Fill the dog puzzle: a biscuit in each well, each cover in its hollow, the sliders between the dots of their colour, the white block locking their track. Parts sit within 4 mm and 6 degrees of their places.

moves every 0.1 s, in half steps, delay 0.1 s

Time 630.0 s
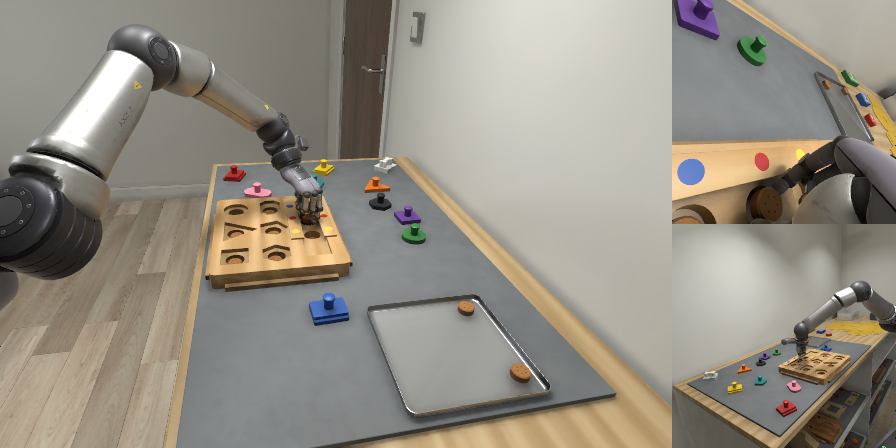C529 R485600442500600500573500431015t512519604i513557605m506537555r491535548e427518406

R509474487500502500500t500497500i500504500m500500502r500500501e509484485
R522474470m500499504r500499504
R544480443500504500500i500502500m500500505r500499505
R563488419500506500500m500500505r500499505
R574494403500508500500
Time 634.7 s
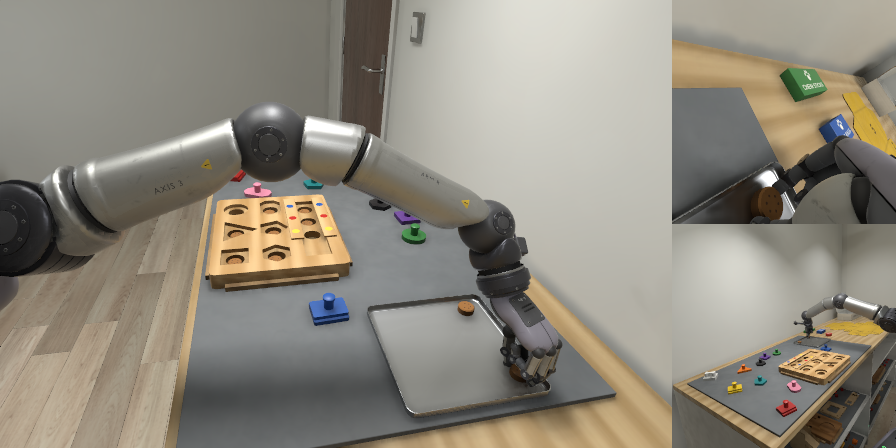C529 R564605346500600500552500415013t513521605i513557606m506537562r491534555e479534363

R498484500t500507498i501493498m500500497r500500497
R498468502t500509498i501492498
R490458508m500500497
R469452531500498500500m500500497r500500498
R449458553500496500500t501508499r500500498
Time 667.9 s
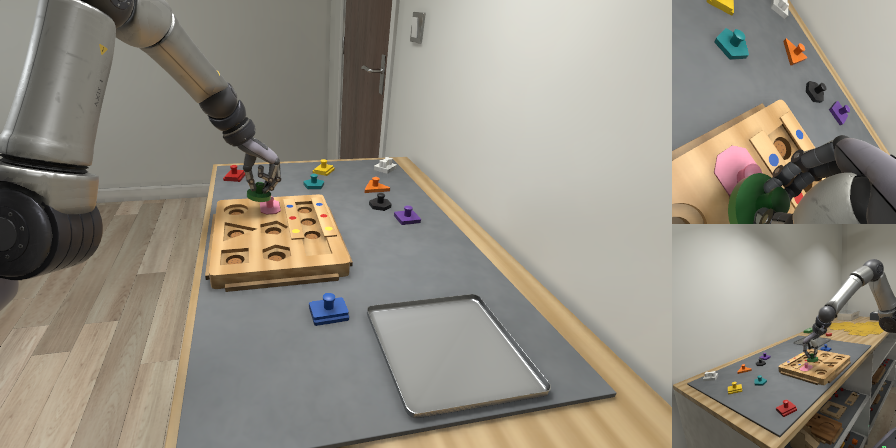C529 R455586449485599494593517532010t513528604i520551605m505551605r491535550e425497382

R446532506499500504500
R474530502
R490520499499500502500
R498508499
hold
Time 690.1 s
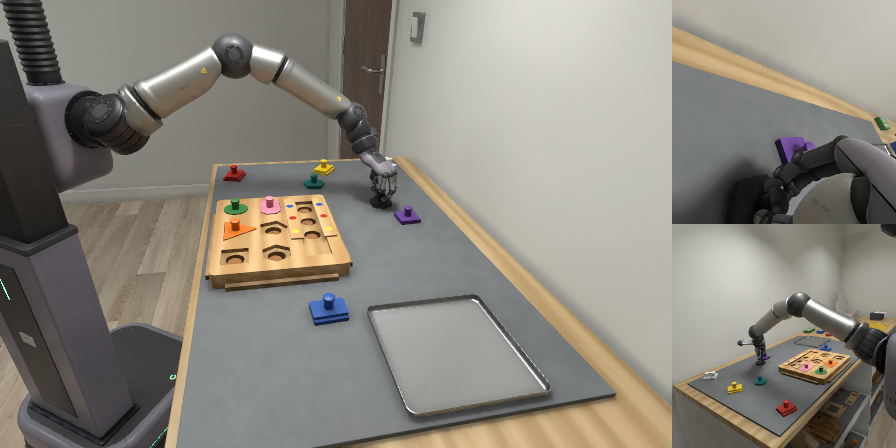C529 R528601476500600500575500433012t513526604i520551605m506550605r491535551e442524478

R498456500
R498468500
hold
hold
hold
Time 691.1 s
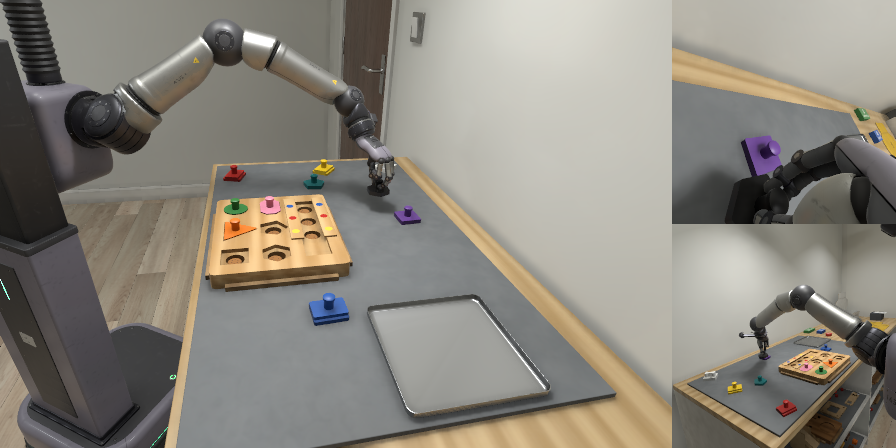C529 R524591471501600498567498426011t513526604i520551605m506550605r491535551e439518478

R423496410492540496500
R419498407492540496500
R419498407492542496500t501504499e472474507
R419498405492542496500m500498499r500500499
R421498405492542498500
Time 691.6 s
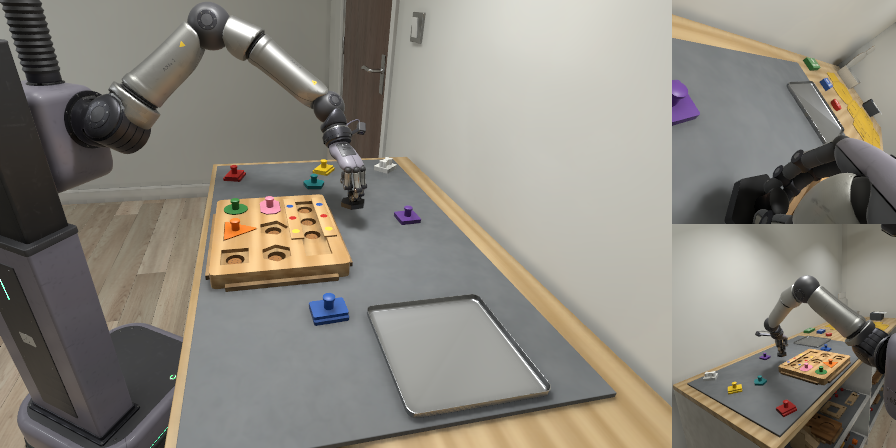C529 R507591451503600493541492409011t513527604i520551605m506550605r491535551e431511481

R421498405492540498500
R421498407492540500500t500503500
R421498407490540500500t500502500e496496498
R421498407490542500500e502500494
R421500407490542500500t500503499r500500501e506502490
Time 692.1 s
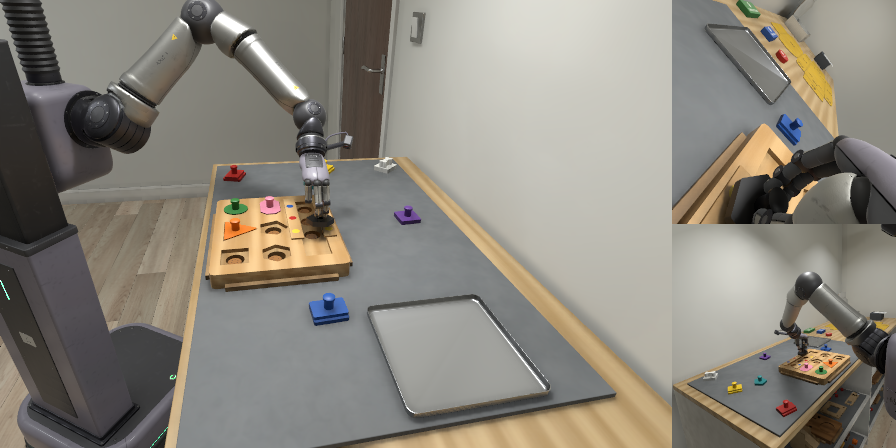C529 R490591430501599486511486402011t514527604i520551605m506550605r491535550e428508482

R423500408492542500500
R431498420492538500500
R444498434492534502500
R458502453494524502500
R473504469496514500500
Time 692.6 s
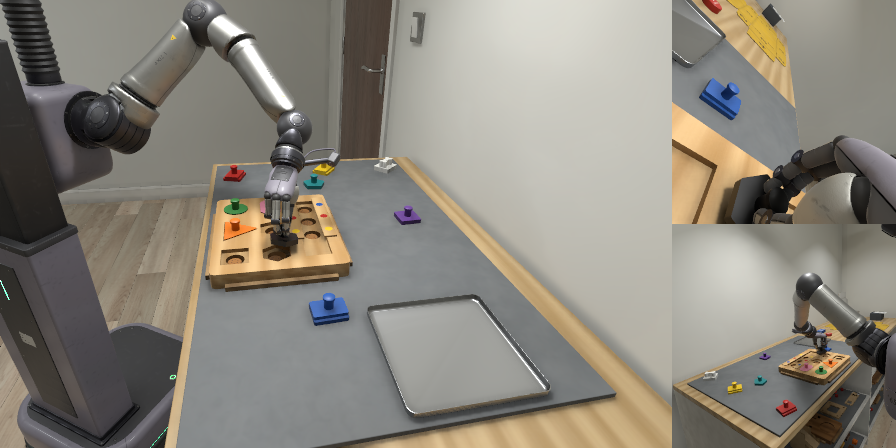C529 R475591411496598480482480404011t514527604i520551605m506550605r491535551e430509479

R485502484498506500500
hold
hold
hold
R498506502500496500500
R498514500500492500500
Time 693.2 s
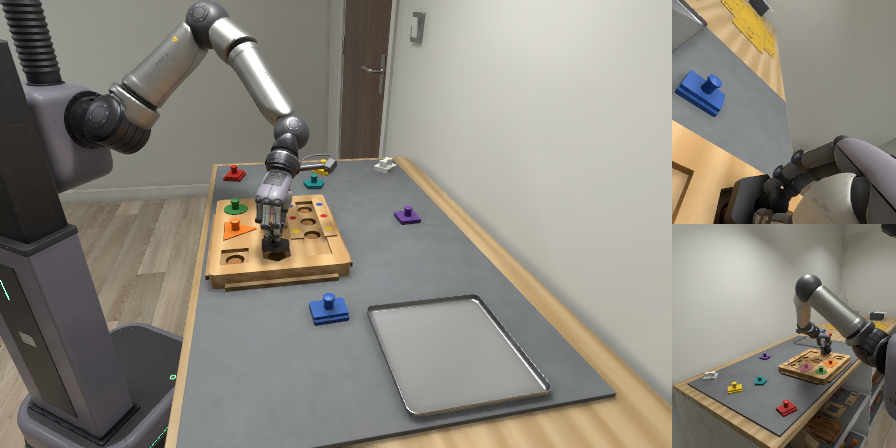C529 R473592408494598479478479405011t514527604i520551605m506550605r491535551e431510479

R498516500
R498512500
R500506506
R502502510502500498500
R500502506512500496500
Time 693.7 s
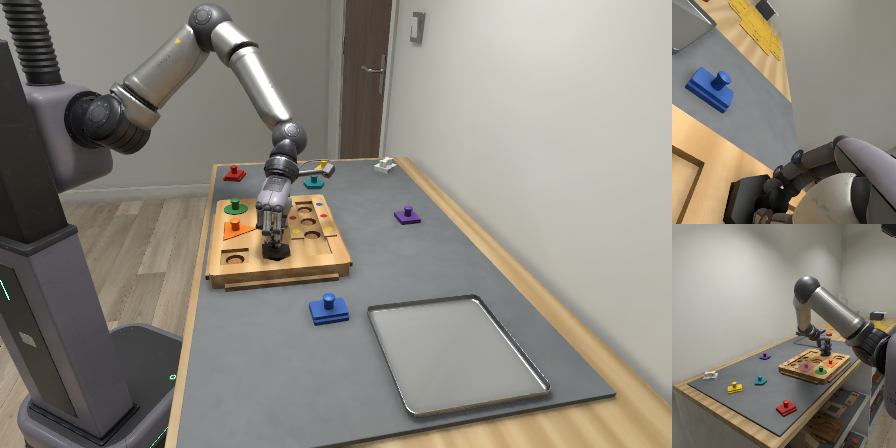C529 R473595408495598479482479404011t514527604i520551605m506550605r491535551e432511479

R498502500522500493500
R496504492526500491500e488466438
R496506492526500491500i499498500
R496510492518500493500
R496512494512500496500
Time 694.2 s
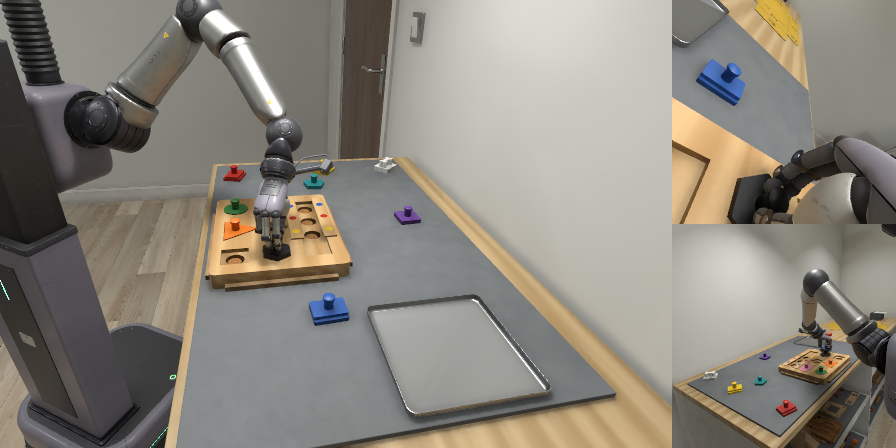C529 R473596408500600495481495402011t514527604i520551605m506551605r491535551e430506471

hold
hold
hold
Rt500501500i500499500m500499500
R498498500t500501500i500499500m500501500
Rt500499500i500502500m500502500
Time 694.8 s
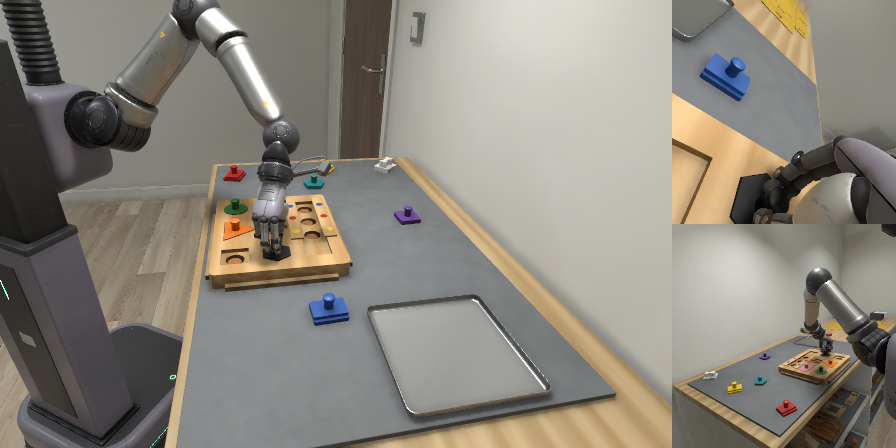C529 R472597408502600498481499402011t514527604i520551606m506550605r491535551e430505467

R498494500t500497500i500503500m500503500
R498490502t500496500i500505500m500504500
R498482502t500492500i500509500m500509500r500500501
R500472502500498500500t500489500i500512499m500513500r500499503
R506464506500496500500t499491500r500499503e484488507
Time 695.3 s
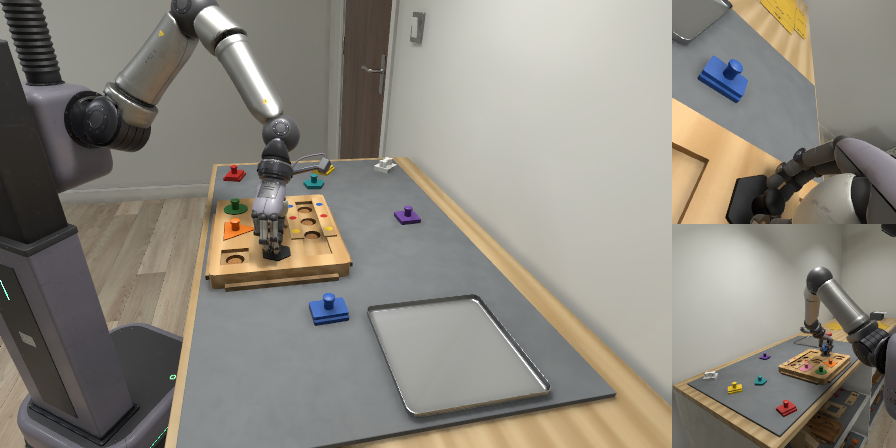C529 R472595408502600498481499402025t513521604i520559606m506558605r491535551e429504467

R527466521500486500500t499494500i500506500r500499503e491494516
R547474536500476500500e495500518
R566484552500466500500
R574492558500460500500
R580496561500458500500
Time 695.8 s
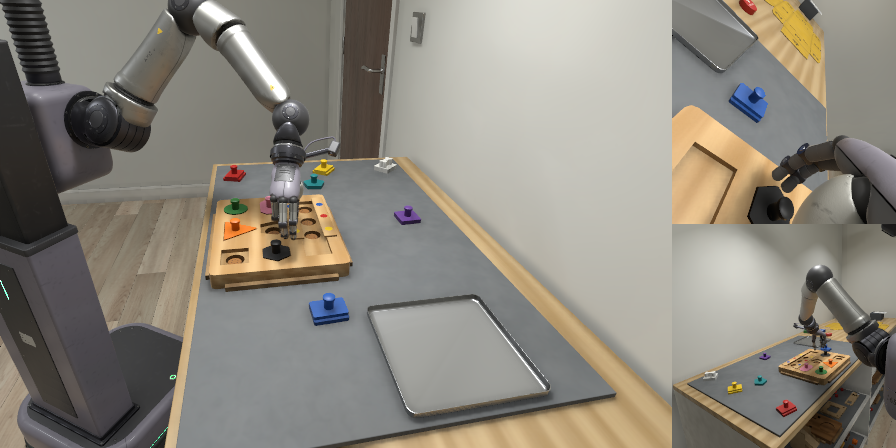C529 R481590414502600499496499400041t513513604i520567605m506566605r491534555e427503470

R580498561500456500500
R580500561502458500500
R580498561502458500500
R580498561500458500500
R580498561500456500500e523516483
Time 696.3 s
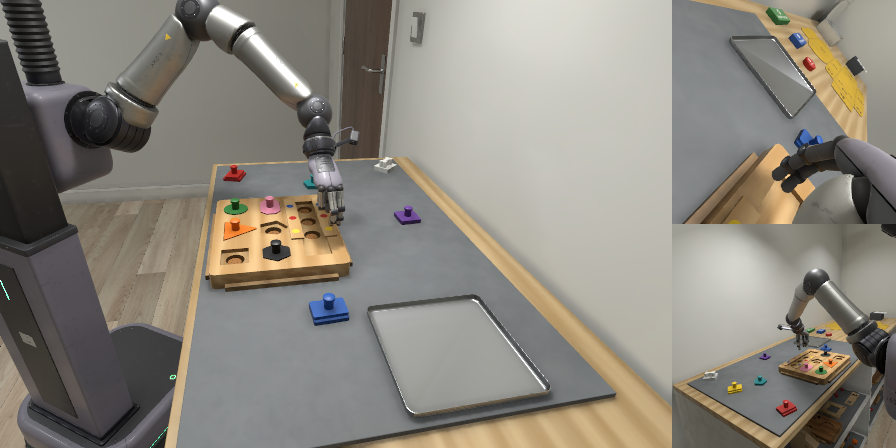C529 R499590428501600500529499404041t513513604i520567605m506566605r491534555e430506471

R580498561500456500500
R580498561502458500500
R580498559502458500500
R580498561500458500500
R580498561500458498500
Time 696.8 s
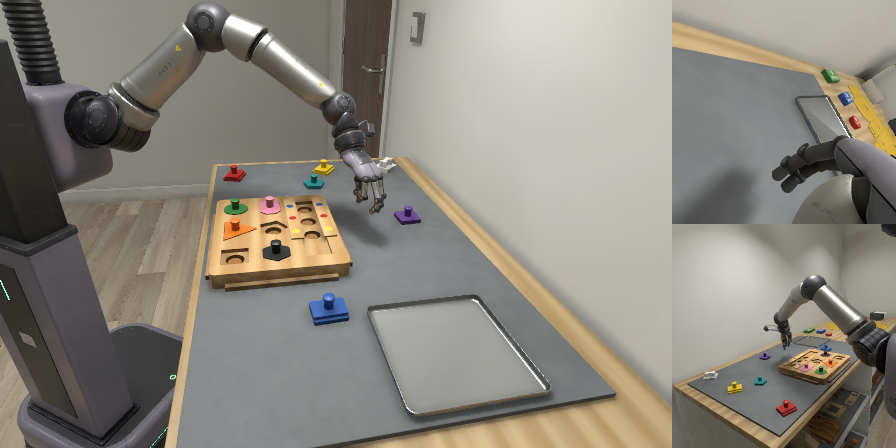C529 R518590441500600500558500419041t513513604i520567605m506566605r491534555e435510467

R580498561500456498500
R578500560500456500500
R576502558500458500500
R566508550500460500500
R551512540500462498500
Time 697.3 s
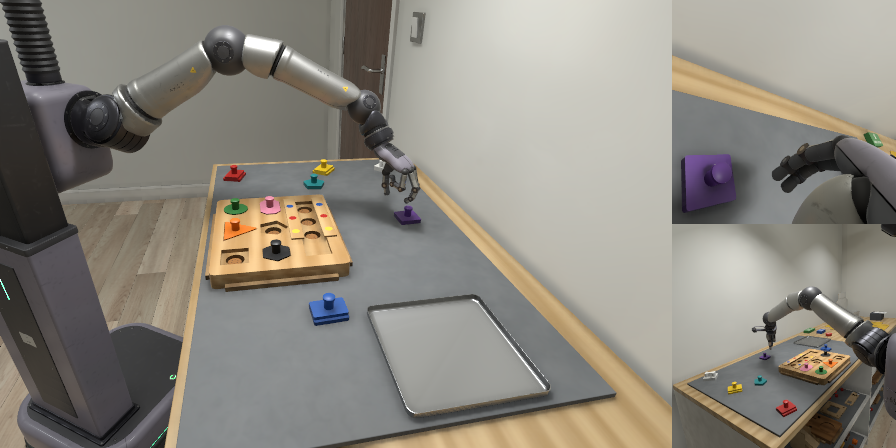C529 R536590455500600500582500442041t513513604i520567605m506566605r491534555e443520463

R533516527502472498500
R521516517502484498500
R508512508
R502506504500498500500
hold
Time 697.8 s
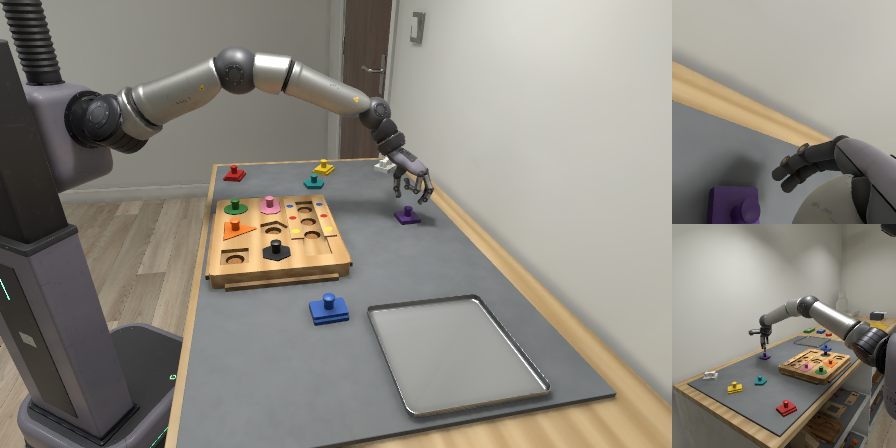C529 R542594459500600500590500456041t513513604i520567605m506566605r491534555e448529460

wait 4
R496498500
hold
hold
hold
R498510498500498500500t500509500i500492500m500492500
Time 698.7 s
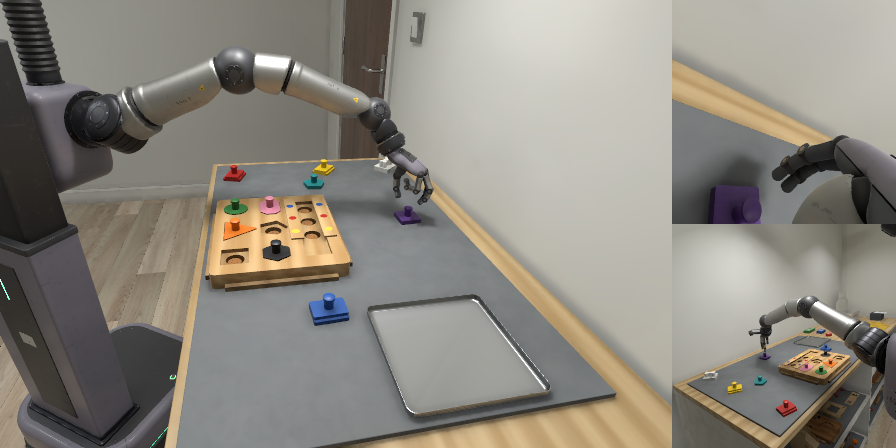C529 R542594459500600500590500456041t513513604i520567605m506566605r491534555e448529460

R498522498500496500500t500512500i500488500m500489500
R498534498500496500500t500512500i500488500m500488500
R500534500500496500500t500503500i500496500m500497500
R500530500500496500500t500504499i500497499m499498499r500500499
R498522500500496500500t500501500i500496500m500497500r500500501
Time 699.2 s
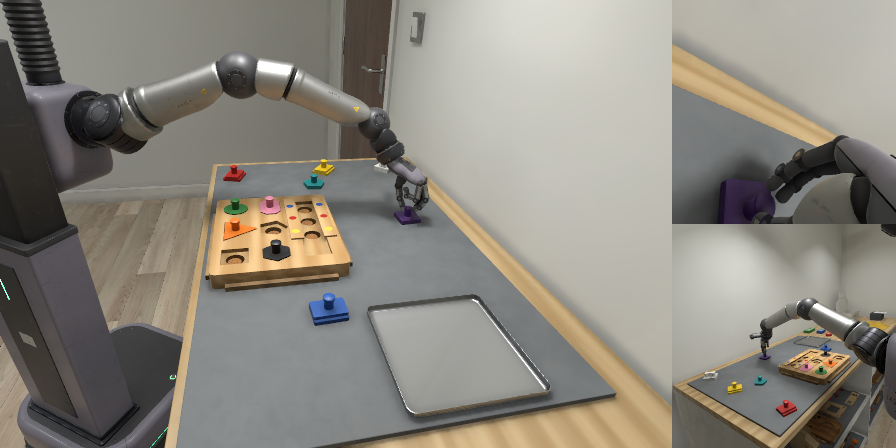C529 R542600459500600500591500458019t513524604i520555605m506555605r491534555e449531460

R498514500500496498500t500501500i500498500m500499500
R496508500t500502500i500498500m500499500r500500499
R498504500t500503499i500498499m500498499r500500497
R498500500500500500500
Rt500499500i500501500m500501500r500500502
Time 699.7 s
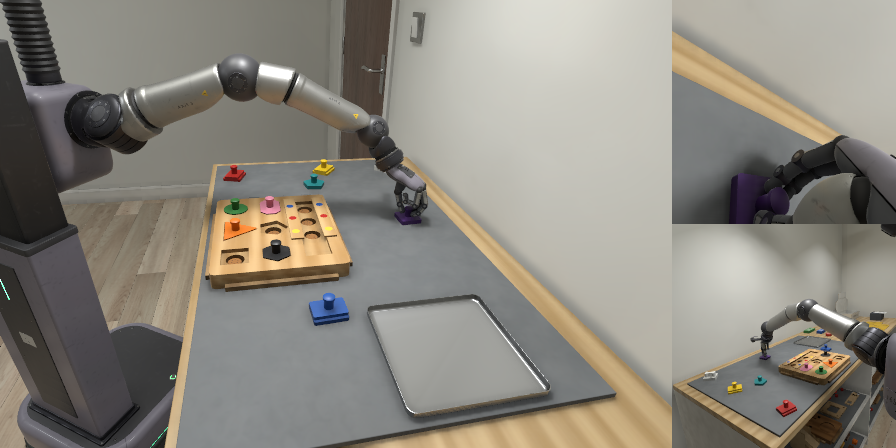C529 R542603459500600500592500460013t513527604i520551605m505552604r491534553e450532460

Rt500502500i500499500m499500500r500500501
R498492500r500501499
R498484500m500499500
R498470500r500500498e498492488
R496460500i499498500r500500498
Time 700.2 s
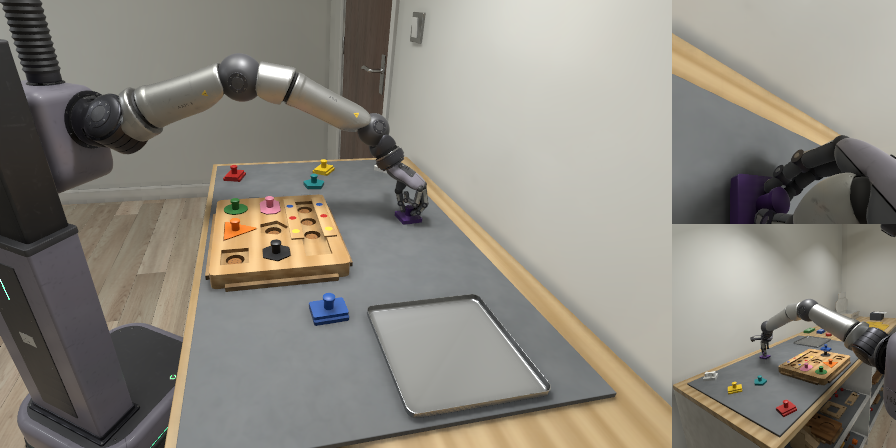C529 R542601459500600500592500460012t513527604i520551605m505552604r491534553e450532460

R496454500
R498456500m500499500
R498468502t501502499i500498499
hold
hold
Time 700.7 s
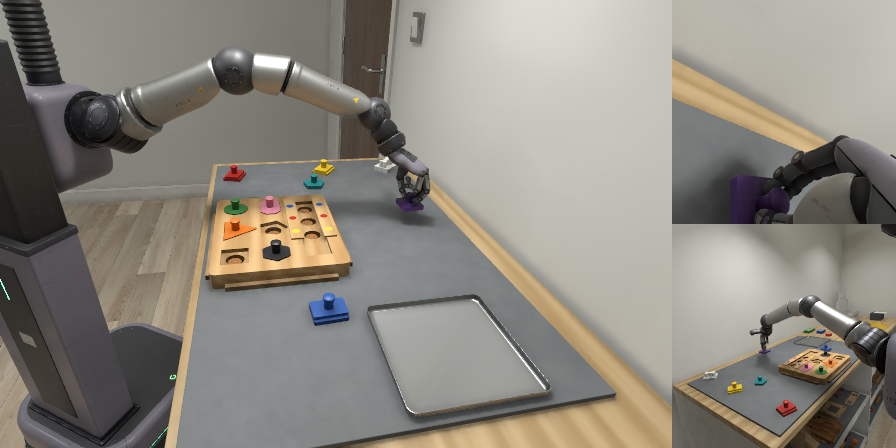C529 R542593459500600500592500460011t513527604i520551605m505552605r491534551e448529458

Rt500503500
hold
R498496500
R496486500500508500500m500499500
R492474496498516498500i500498500
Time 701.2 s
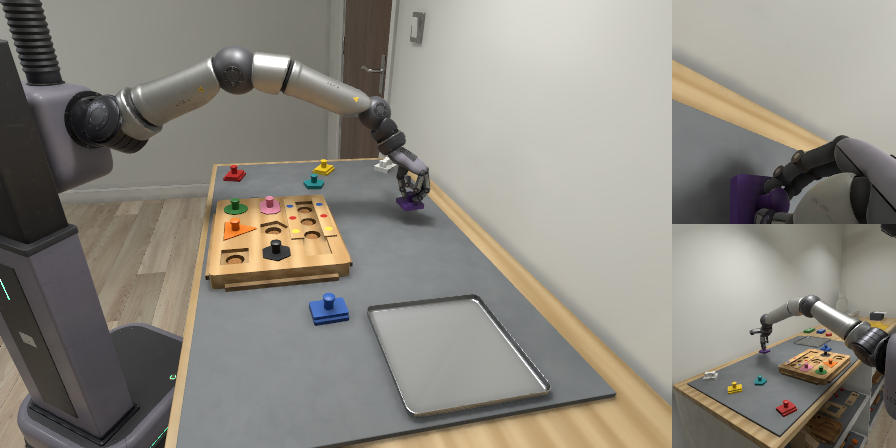C529 R542593459500600500592500460011t512528604i520551605m505552605r491534551e448528458

R478462489498526496500
R461458479496534496500t500503499i500497499m500498499
R437466464496540496500t500504499
R420480453496544496500
R410492445496544496500
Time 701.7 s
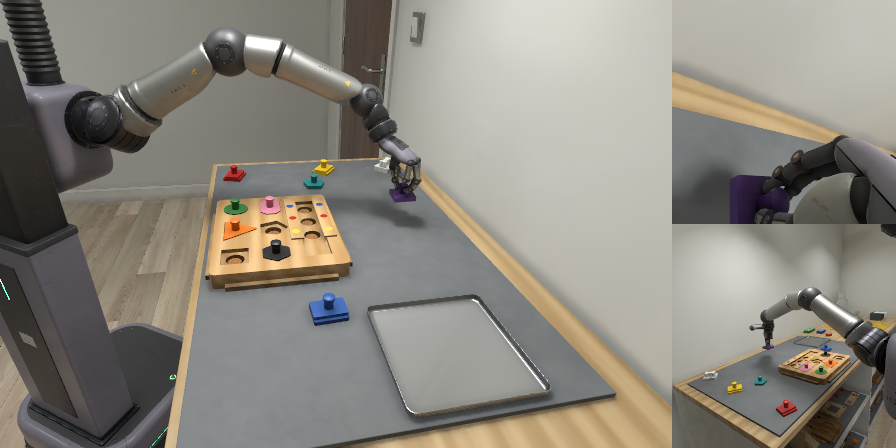C529 R535586455502600498580497440011t512528604i520550605m505551604r491534551e444521463

R408496443494544496500t501505499m500498500r500501499
R406498443494544498500
R406498443494544498500i499497500e463468533
R406500443494544498500
R408500445494544498500
